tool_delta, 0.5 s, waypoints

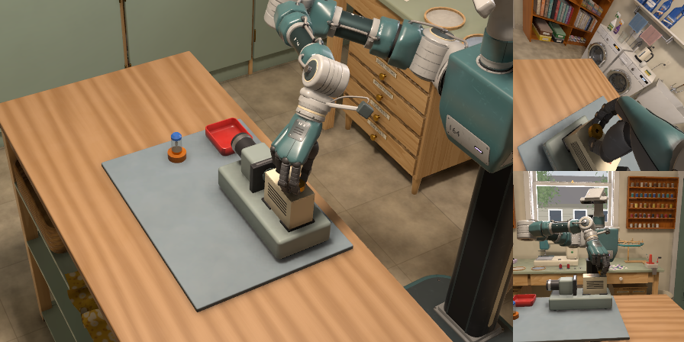R 114 1131 1276, 1 100 0, -57 0 -82, 21, tips 15 28 124, 24 64 125, 6 64 125, -10 40 60, -21 39 55. Base. Camera 1304, 2 65 76, 100 -3 0

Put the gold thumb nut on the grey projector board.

R500500501500500433485t501509498i499496499m500495498r500501498l500501498 B500500500
